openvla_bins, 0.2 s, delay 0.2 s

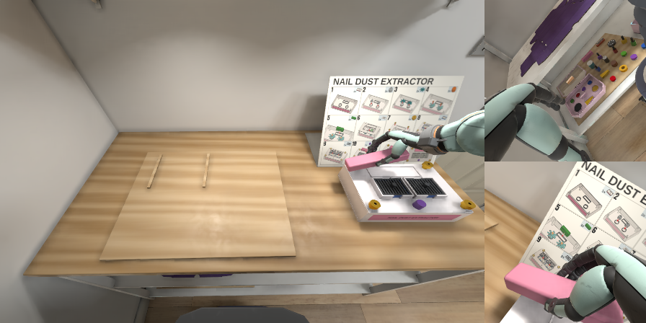R 378 -13 515, -31 65 70, 1 -73 68, 30, tips 13 18 104, 19 60 106, 4 60 105. L -331 636 565, 0 66 75, 0 75 -66, 81, tips 13 10 103, 18 -89 104, 3 -89 105. Base. Head 0 38. Camera 1313, 0 -66 -75

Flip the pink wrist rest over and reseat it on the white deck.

150 129 132 130 111 143 47 128 128 128 128 128 128 128 128 128 128 128 128 128 128 128 255 128 128 128 128 128 128 128 128 128 128 128 128 128 128
